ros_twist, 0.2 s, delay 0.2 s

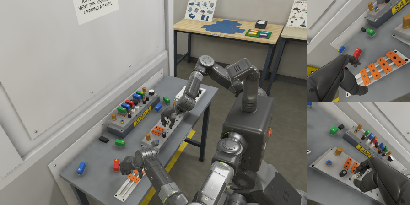R 432 59 86, 1 0 -100, 100 -3 1, 13, tips 15 32 124, 24 60 125, 5 59 125, -10 43 56, -22 42 51. L 429 411 60, 0 -1 -100, -100 -1 0, 72, tips 15 -3 124, 24 -90 126, 7 -90 125, -10 -40 66, -22 -39 60. Base. Camera -56 893 970, 46 -66 -60, -84 -53 -6

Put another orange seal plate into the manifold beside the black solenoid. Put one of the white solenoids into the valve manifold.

right_twist: {linear: {x: 0.002, y: -0.002, z: -0.001}, angular: {x: 0.00, y: 0.00, z: 0.00}}
right_gripper: {position: 0.001}
right_thumb: {thumb_x: 0.000, thumb_y: 0.000, thumb_z: 0.000}
right_index: {index_x: 0.000, index_y: 0.000, index_z: 0.000}
right_middle: {middle_x: 0.000, middle_y: 0.000, middle_z: 0.000}
right_ring: {ring_x: 0.000, ring_y: 0.000, ring_z: 0.000}
right_little: {little_x: 0.000, little_y: 0.000, little_z: 0.000}
left_twist: {linear: {x: 0.003, y: -0.004, z: -0.005}, angular: {x: 0.00, y: 0.00, z: 0.00}}
left_gripper: {position: 0.072}
left_thumb: {thumb_x: 0.000, thumb_y: 0.000, thumb_z: 0.000}
left_index: {index_x: 0.000, index_y: 0.000, index_z: 0.000}
left_middle: {middle_x: 0.000, middle_y: 0.000, middle_z: 0.000}
left_ring: {ring_x: 0.000, ring_y: 0.000, ring_z: 0.000}
left_little: {little_x: 0.000, little_y: 0.000, little_z: 0.000}
cmd_vel: {linear: {x: 0.000, y: 0.000}, angular: {z: 0.00}}
